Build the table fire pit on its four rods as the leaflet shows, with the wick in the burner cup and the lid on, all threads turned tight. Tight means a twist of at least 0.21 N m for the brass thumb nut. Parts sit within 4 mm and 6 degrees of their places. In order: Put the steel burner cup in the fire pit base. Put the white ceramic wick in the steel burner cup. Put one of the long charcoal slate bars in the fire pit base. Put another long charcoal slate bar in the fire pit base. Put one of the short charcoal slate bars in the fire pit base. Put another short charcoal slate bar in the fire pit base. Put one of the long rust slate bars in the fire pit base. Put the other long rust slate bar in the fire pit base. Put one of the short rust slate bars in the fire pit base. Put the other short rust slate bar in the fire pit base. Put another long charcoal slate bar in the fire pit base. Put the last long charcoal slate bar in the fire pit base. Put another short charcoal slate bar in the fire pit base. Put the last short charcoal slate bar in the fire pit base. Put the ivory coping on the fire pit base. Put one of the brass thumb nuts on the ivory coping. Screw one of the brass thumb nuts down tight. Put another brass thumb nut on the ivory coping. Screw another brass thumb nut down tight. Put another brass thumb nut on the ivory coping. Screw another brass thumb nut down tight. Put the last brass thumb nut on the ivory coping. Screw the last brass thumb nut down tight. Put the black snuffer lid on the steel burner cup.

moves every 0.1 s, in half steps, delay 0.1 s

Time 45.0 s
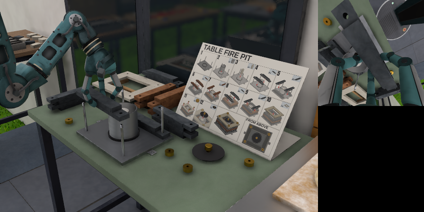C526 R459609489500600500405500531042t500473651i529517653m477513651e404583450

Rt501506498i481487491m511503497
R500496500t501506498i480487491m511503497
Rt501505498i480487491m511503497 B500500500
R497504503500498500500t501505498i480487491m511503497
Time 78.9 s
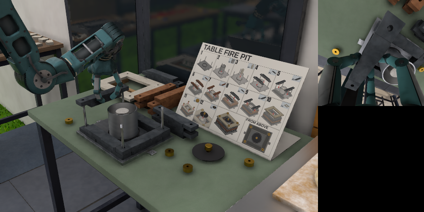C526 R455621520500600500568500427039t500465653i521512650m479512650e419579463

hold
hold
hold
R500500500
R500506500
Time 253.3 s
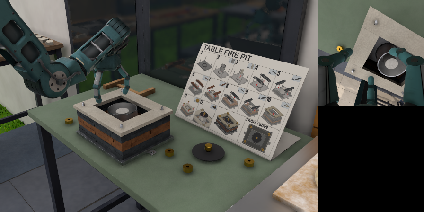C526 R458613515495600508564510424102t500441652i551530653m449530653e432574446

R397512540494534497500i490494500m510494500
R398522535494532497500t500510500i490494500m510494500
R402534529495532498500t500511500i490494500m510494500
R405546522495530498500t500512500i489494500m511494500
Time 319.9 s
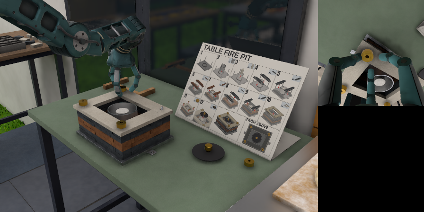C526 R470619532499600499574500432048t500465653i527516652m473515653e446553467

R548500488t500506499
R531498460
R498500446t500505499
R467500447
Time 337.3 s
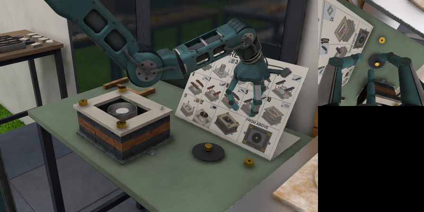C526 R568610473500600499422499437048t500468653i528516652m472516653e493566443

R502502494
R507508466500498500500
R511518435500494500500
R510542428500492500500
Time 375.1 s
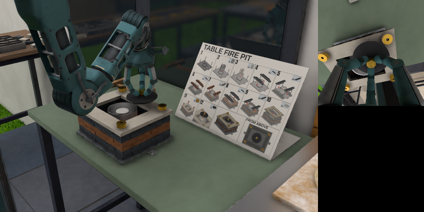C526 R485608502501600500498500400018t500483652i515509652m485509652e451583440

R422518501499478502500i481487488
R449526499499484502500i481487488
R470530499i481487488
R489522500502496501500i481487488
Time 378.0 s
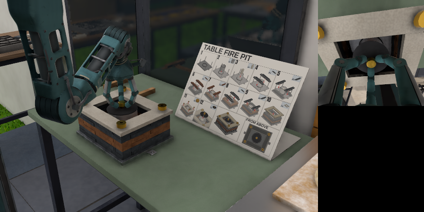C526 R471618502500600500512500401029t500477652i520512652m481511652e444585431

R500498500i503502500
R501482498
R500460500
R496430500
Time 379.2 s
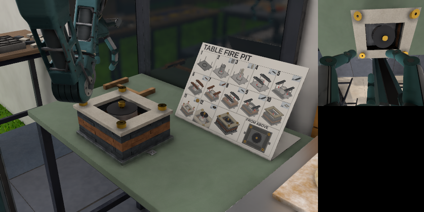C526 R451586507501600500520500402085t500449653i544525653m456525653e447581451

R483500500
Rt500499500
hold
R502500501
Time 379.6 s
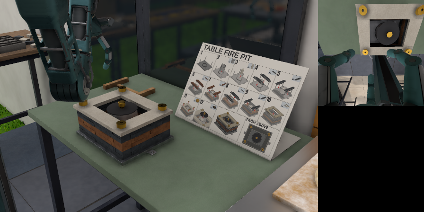C526 R448586507500600500522500402089t500447653i545526653m455526653e446581452

hold
hold
hold
hold
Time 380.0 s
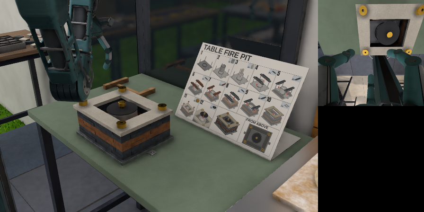C526 R448586508500600499522500402089t500447653i545526653m455526653e446581452

hold
hold
hold
hold
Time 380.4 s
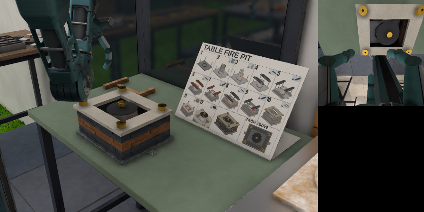C526 R448586508500600500522500402089t500447653i545526653m455526653e446581452

hold
hold
hold
hold
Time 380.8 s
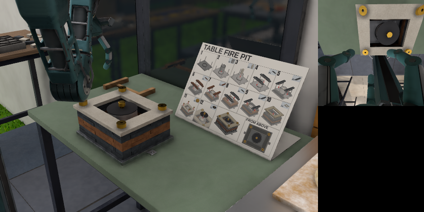C526 R448586508500600500522500402089t500447653i545526653m455526653e446581452

done
